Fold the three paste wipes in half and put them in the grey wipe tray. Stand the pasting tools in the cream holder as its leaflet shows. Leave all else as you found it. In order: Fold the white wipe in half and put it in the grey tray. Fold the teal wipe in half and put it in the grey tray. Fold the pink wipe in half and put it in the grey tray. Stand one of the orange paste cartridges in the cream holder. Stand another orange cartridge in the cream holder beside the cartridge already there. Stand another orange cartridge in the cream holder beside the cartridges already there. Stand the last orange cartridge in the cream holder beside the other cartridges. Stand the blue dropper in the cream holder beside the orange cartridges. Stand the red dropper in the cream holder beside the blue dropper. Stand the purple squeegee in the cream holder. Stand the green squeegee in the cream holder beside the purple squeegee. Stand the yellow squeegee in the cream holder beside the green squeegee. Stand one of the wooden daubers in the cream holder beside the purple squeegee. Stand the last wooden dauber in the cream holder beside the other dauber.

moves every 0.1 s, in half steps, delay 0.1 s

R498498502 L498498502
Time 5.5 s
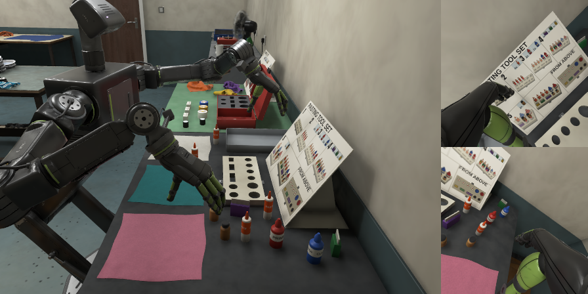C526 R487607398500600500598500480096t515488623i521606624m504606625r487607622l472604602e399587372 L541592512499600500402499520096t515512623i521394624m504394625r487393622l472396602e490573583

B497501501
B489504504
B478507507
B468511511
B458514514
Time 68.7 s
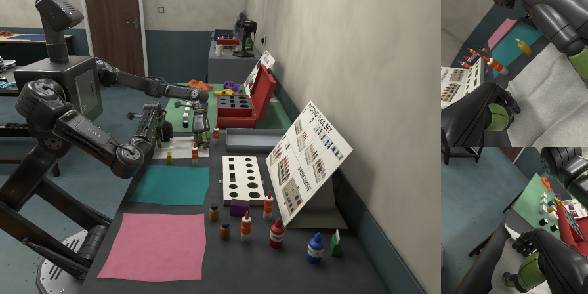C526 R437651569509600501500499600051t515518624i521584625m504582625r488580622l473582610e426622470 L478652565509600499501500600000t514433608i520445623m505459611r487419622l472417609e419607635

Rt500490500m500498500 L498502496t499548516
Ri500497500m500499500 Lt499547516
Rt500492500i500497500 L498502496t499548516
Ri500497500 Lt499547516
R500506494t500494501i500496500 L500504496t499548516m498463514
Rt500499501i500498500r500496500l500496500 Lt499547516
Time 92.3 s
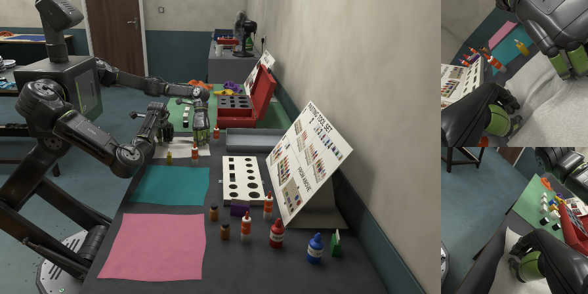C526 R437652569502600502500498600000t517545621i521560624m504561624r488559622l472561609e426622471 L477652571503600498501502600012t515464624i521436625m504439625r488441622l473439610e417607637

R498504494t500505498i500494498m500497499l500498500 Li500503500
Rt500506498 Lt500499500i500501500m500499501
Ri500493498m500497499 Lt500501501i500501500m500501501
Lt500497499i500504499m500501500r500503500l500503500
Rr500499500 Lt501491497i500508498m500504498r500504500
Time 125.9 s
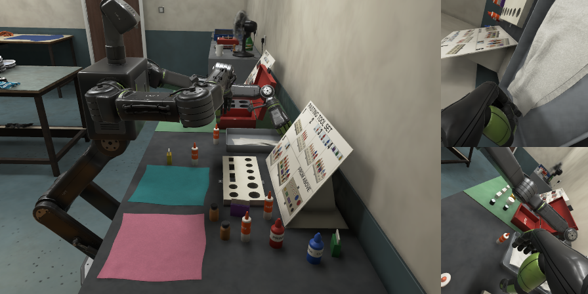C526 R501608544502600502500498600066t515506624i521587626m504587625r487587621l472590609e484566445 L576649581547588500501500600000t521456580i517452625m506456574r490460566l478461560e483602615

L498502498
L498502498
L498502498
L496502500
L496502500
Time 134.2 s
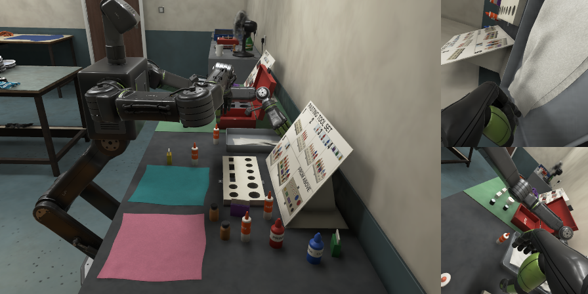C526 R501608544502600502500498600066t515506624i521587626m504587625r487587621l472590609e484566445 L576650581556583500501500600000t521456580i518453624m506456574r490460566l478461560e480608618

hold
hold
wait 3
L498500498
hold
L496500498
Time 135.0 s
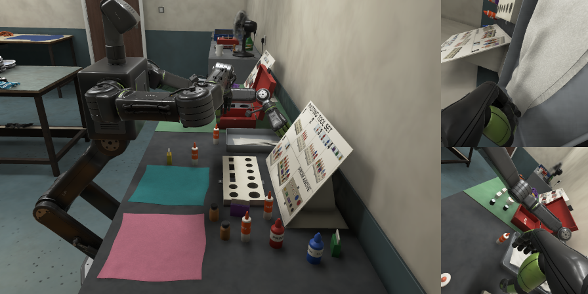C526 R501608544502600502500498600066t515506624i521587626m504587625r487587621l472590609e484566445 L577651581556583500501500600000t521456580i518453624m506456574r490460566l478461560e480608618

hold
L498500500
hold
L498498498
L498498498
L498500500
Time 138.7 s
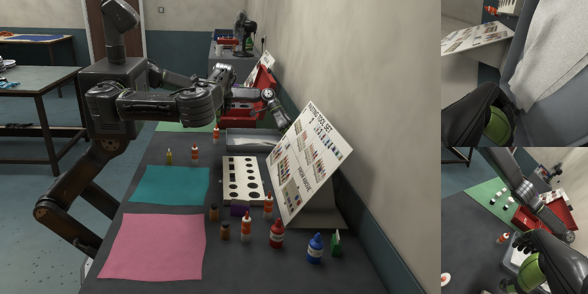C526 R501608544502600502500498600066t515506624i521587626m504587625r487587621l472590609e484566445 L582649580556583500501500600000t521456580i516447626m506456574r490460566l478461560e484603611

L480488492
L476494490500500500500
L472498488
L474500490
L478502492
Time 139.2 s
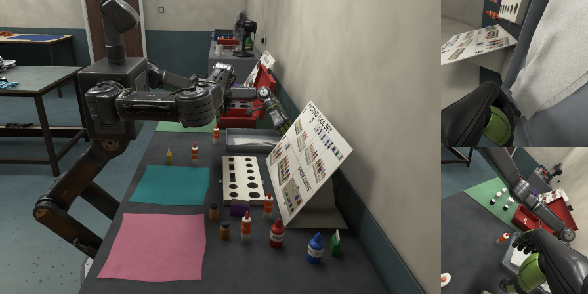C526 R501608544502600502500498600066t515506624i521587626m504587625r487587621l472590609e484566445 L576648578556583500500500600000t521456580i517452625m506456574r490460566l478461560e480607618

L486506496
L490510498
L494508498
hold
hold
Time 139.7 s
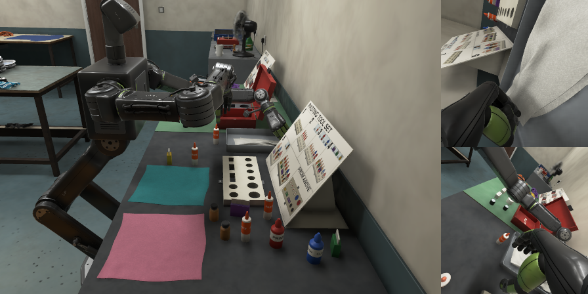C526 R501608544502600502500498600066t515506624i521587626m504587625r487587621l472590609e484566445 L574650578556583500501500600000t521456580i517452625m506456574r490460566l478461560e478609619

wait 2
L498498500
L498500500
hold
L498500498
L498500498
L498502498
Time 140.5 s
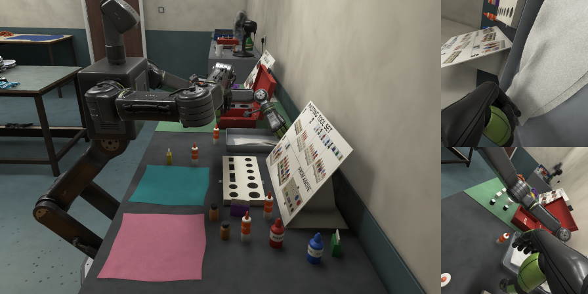C526 R501608544502600502500498600066t515506624i521587626m504587625r487587621l472590609e484566445 L574651577556583500501500600000t521456580i517452625m506456574r490460566l478461560e478610619

hold
L498500500
L498500500
hold
L496500498
L498500498i500501500
L500500500
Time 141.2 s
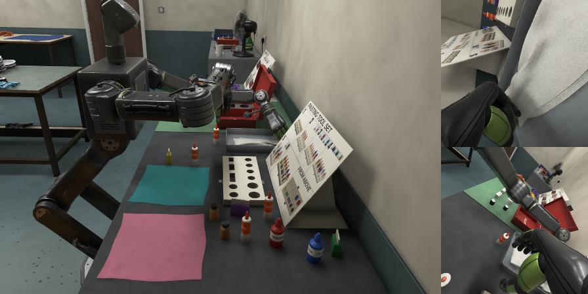C526 R501608544502600502500498600066t515506624i521587626m504587625r487587621l472590609e484566445 L574651577556583500501500600000t521456580i517452625m506456574r490460566l478461560e478610619

L502500500
L504500500
L504500500
L504500500
L504500500i499498501
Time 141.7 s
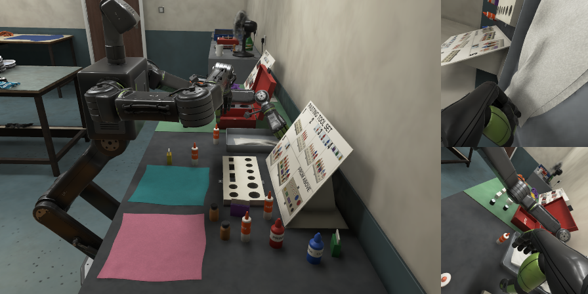C526 R501608544502600502500498600066t515506624i521587626m504587625r487587621l472590609e484566445 L575651577556583500501500600000t521456580i518454624m506456574r490460566l478461560e479609618

L504498500
L506498500i499497501
L506500500
L504500500i499497501
L504498498
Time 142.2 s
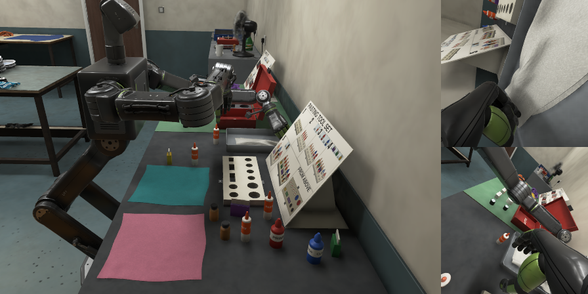C526 R501608544502600502500498600066t515506624i521587626m504587625r487587621l472590609e484566445 L576651578556583500501500600000t521456580i517453624m506456574r490460566l478461560e480609616

hold
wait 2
L498500500
hold
hold
L498480500i499497501
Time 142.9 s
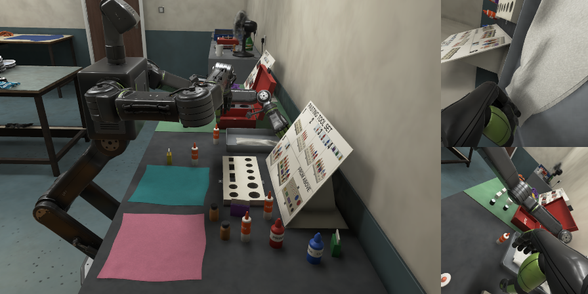C526 R501608544502600502500498600066t515506624i521587626m504587625r487587621l472590609e484566445 L577651577556583500501500600000t521456580i517452625m506456574r490460566l478461560e481608615

L498460500
L492442496500500504500i500499500
L480434494500500510500i500502499
L464430492500500516500
L454430488500498524500i500502499
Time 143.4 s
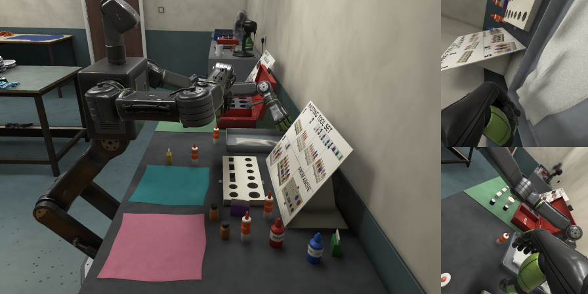C526 R501608544502600502500498600066t515506624i521587626m504587625r487587621l472590609e484566445 L573638577550587500501500600000t521456580i517452624m506456574r490460566l478461560e481603619

L448434487500498526500i500501500
L446434485500500526500
L446440483500502524500
L448442481498500522500
L446444479498500522500
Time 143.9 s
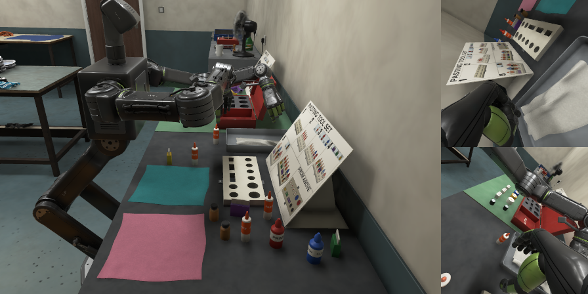C526 R501608544502600502500498600066t515506624i521587626m504587625r487587621l472590609e484566445 L560623573531595500500500600000t521456580i517452624m506456574r490460566l478461560e482597622

L444446477498500522500e506474504
L448450477498500520500
L452458478498500518500
L460468482498502514500
L468476486500500510500
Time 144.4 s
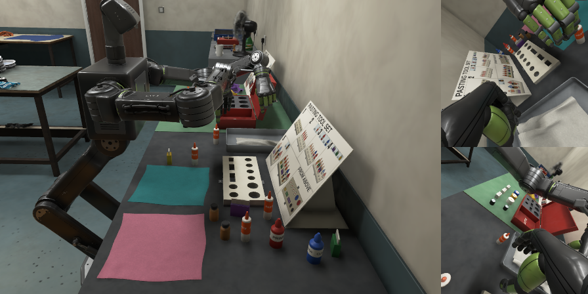C526 R501608544502600502500498600066t515506624i521587626m504587625r487587621l472590609e484566445 L545610567513599499500501600000t521456580i517453624m506456574r490460566l478461560e483592623

L482486492500500506500
L492494496
hold
hold
Li500499500
Lt500500508i499491503m500500504r500500501
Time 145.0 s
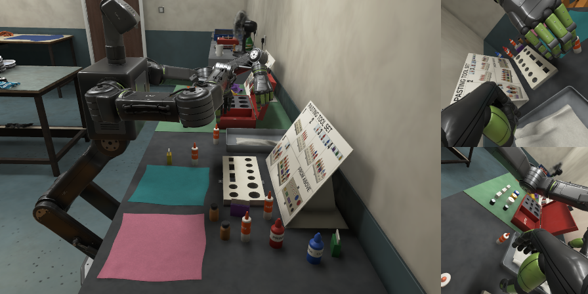C526 R501608544502600502500498600066t515506624i521587626m504587625r487587621l472590609e484566445 L543609566510599499500501600000t521456580i517453624m506456574r490460566l478461560e483591623

Lt498508529i499472505m499499520r500502513l500502505
Lt496532542i500455502m498478541r499493537l500500526
Lt495550533i503458498m498445544r497456553l497475546
Lt497545514i505469495m499447528r498439541l493440537
Lt498528500m500461508r499449516l493440516
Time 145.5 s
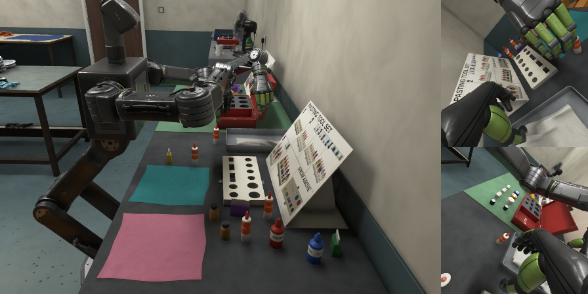C526 R501608544502600502500498600066t515506624i521587626m504587625r487587621l472590609e484566445 L543609566510599499500501600066t516494625i518405627m504421623r488437617l475451600e483591623

Lm500483500r500471500l499464497
Lr500487498l501487495
Ll501493497
hold
B496496500
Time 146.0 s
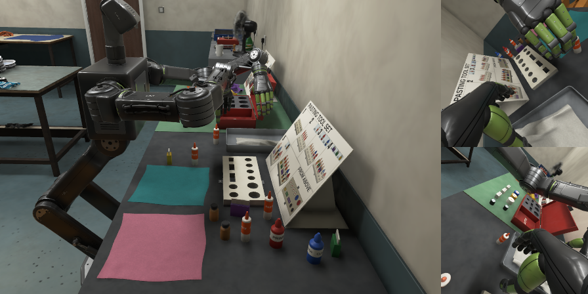C526 R501608544502600502500498600066t515506624i521587626m504587625r487587621l472590609e484566445 L543609566510599499500501600096t515512623i521394624m504394625r488394622l472397603e483591623

B487489500
B478480500
B469472500
B462466500
B456462500
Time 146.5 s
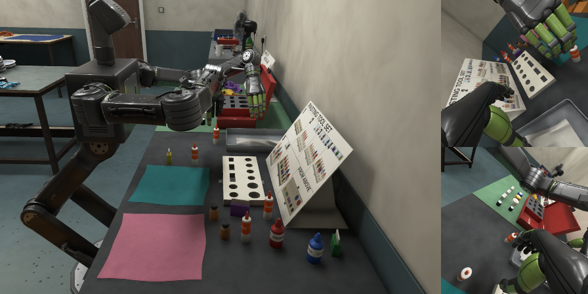C526 R490608534502600502500498600066t515506624i521587626m504587625r487587621l472590609e475566436 L532609557510599498500501600096t515512623i521394624m504394625r488393622l472398603e474591616

B453459500
B451457501
B453458501
B456461500
B461465500
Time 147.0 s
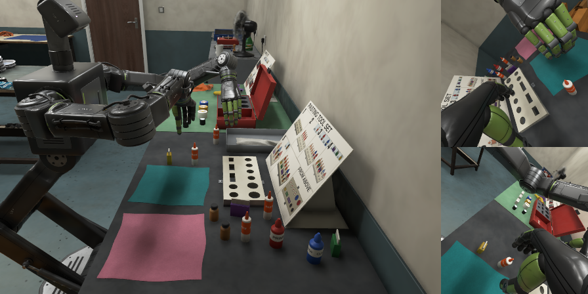C526 R464608512503600502500498600066t515506624i521587626m504587625r487587621l472590609e450566415 L506608535511599499500501600096t515512623i521394624m504394625r488393622l472398603e449591594

B467471500
B476479500
B485487500
hold
hold
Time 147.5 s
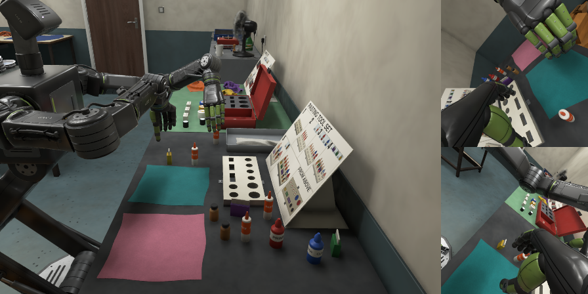C526 R450608500503600502500498600066t515506624i521587626m504587625r487587621l472590609e434566402 L493608522511599499500501600096t515512623i521394624m504394625r488393622l472398603e433591580

hold
hold
hold
hold
hold
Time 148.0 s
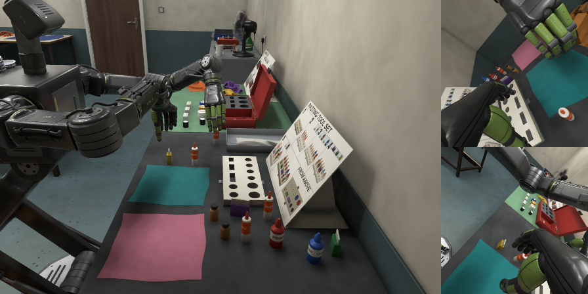C526 R451608501502600502500498600066t515506624i521587626m504587625r487587621l472590609e434566402 L493609523510599499500501600096t515512623i521394624m504394625r488393622l472398603e433591580

hold
R498500500t500501500m500499500 L498500496t500499500i500502501m500501500r500501500l500501500
R490506494 L486502478500500502500t500498501i500505502r500504500
R480512490r500499500l500499500 L474508456t500491503i500510502m500504500r500510500l500505503
R474524484t500506500i500498500m500499500 L465518436500500504500t500491501i500505501m500510500
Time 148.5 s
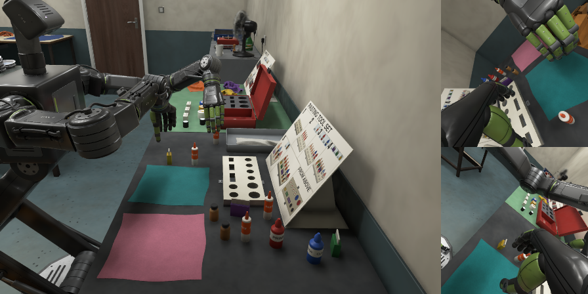C526 R449610500502600502500498600065t515507624i521587626m504587625r487587621l472589609e434567400 L491610519509600499500501600096t515509624i521400626m504396625r488399622l473402606e433593579

R470532482t500501500i500501500l500499500 L463526426500500504500t500487500i500507499m500512500r500508500l499505502
R470542482500500502500t500506500i500497500m500498500 L467536426500500504500t500491500i500507499m500511500l500503501
R472548484t500498500i500499500m500499500 L471544428500500504500i500509500m500505500r500504500l500506502
R474554486 L477552436500500504500t500497499i500504500m500505500r500504500
R476558488e494526488 L481560442498500504500t500499499i500504500m500505500r500504500l500505502
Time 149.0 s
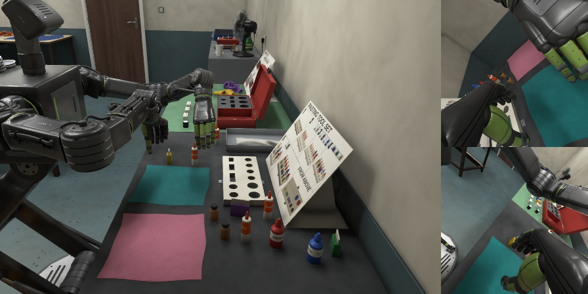C526 R442622495502600502500498600061t515509624i521585626m504585625r487587621l472588609e432573395 L483621500505600499500501600070t515496625i521412626m504409625r488408622l472409608e434600572

R480562488e494526486 L488564452498500502500t500498500i500503500m500505500r500504500
R484560490 L492564462500500502500t500497500r500504500
R488552494 L496556472t500496500r500504500
R490538496 L498544480t500498500
R492520498 L498524490t500496500i500503500m500502500
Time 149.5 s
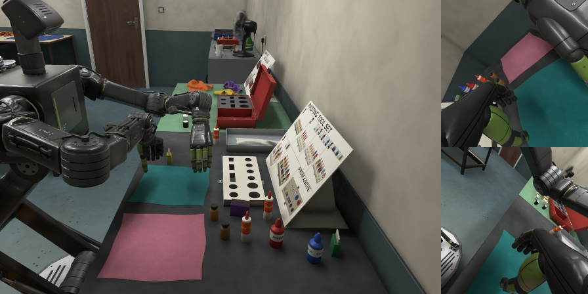C526 R439637493501600502500498600062t515508624i521585626m504585625r487587621l472588609e430580393 L481637490503600499500501600062t515491625i521414626m504414625r488414622l472412610e433608566

R496506500 Lt500501500i500499500m500501500
Lt500494500i500502500m500502500
Lt500502500i500499500m500499500
Lt500502500
L498498500
hold
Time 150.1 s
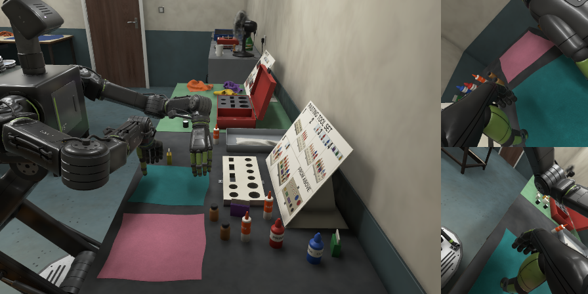C526 R438638493502600502500498600062t515508624i521585626m504585625r487587621l472588609e430580393 L481638490503600499500501600062t515492625i521415626m504415625r488414622l472412610e433608566

hold
hold
R500498502
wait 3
R496508500500502500500 L498506500500502500500
R496518500500504500500 L498518500
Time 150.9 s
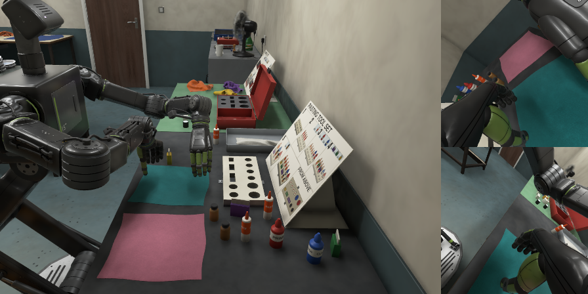C526 R439638493502600502500498600062t515508624i521585626m504585625r487587621l472588609e430580393 L481638490504600499500501600062t515492625i521415626m504414625r488414622l472412610e433608566

R498526500500504500500 L498530498498504502500
R498532502500506500500 L500534498498506502500
R498536502500506500500 L500538498500506502500
R498536502500506500500 L498536498500506500500
R498528502500506498500 L498528498498506500500
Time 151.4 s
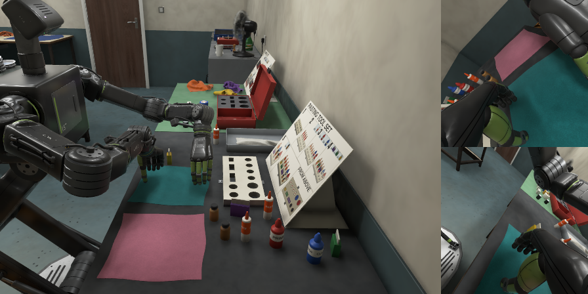C526 R438647493501600502505498600062t515508624i521585626m504585625r487587621l472588609e430586394 L482648489502600498505502600062t515492625i521415626m504414625r488414622l472412610e432612564

R498518502 L498520500
R498508502 L498508500
R498502500 L498502500
hold
hold
hold
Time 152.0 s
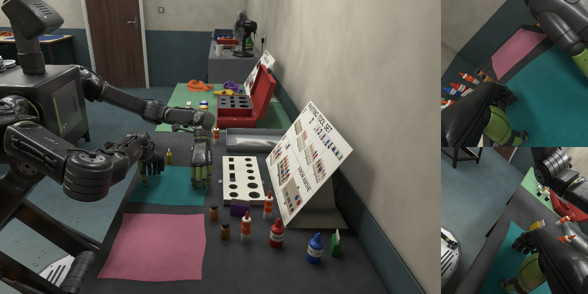C526 R438650493502600502507498600062t515508624i521585626m504585625r487587621l472588609e430588394 L482651489502600497507503600062t515492625i521415626m504414625r488414622l472412610e431614563

hold
R498502500 L498500500
R498504500 L498504500
R498506502 L498506500
R500506502 L498506500
R498506500 L498504500
R498506500t499501500 L498506502
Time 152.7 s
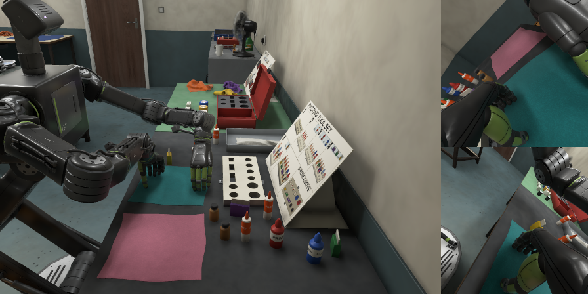C526 R438652494502600502507498600063t516508624i521585626m504585625r487587621l472588609e430589394 L482652489502600497507503600062t515492625i521415626m504414625r488414622l472412610e431614563

hold
L500506502
hold
Rt500504500i500499500m500499500r500493500l500494500 Lt500498500m500501500r500505500l500505500
Rt500510500i500496500m500497500 Lt500492500i500503500m500502500
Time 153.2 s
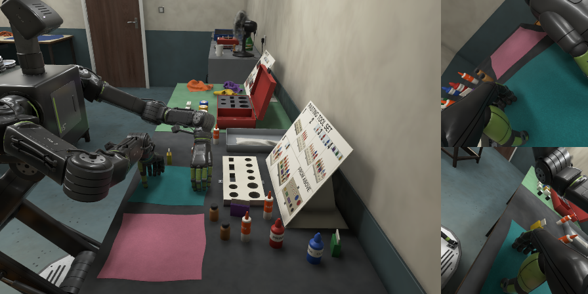C526 R438652494502600502507498600063t515508624i521585626m504585625r487586621l472588609e430589394 L482652489502600497507502600062t515492625i521415626m504415625r488414622l473413610e431614563

Rt501516499i500492499m500496499 Lt501486499i500506499m500504499l500504499
Rt501520498i500491499m500495499r500498500l500498500 Lt501481498i500509499m500505499r500502500
Rt500518499m500496500r500497500l500497500 Lt501481498i500507499m500505499r500503500l500502500
R498502502t499499501i500506501m500502501r500504500l500504500 Lt500501500i500496501m500498501r500497500l500497500
Rl500504500 Lt500507501i500493501m500497501
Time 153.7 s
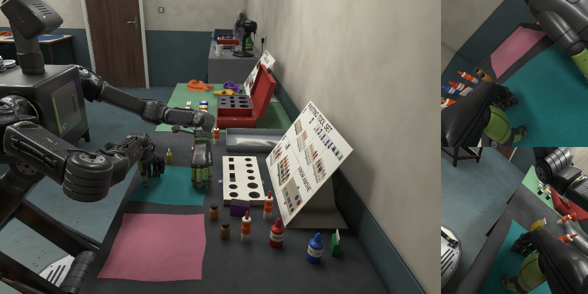C526 R438652493502600501507499600049t516514624i521575625m504580625r487579621l472580609e430589394 L482652489502600498506502600045t515482624i521424625m504420624r488420622l473419609e431614563

R500500500500500500500t499495500l500504500 L498498502500500500500t499510500l500496500
R500500498 Lt499509500
Rl500501500 Lt500508500
Rt499497500
hold
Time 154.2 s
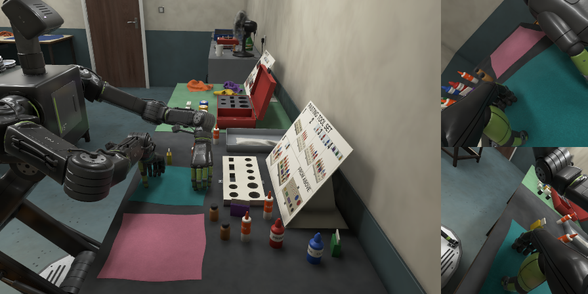C526 R439652493502600501507499600058t515511625i521583626m504583625r487584621l472586609e430589394 L482652489502600498507502600061t515493624i521417626m504417625r488416622l472414609e431614563

Lt501498500m500501500r500505500l500506500
L500500500t501495500i500501500
R498502500t500498500 L500502500r500502500l500502500
R498504500t500498499 Lt500498500i500500499m500499500r500497500l500496500
L498504498t500499500i500499500m500498500r500495500l501496500
R498504500 Ll500496500
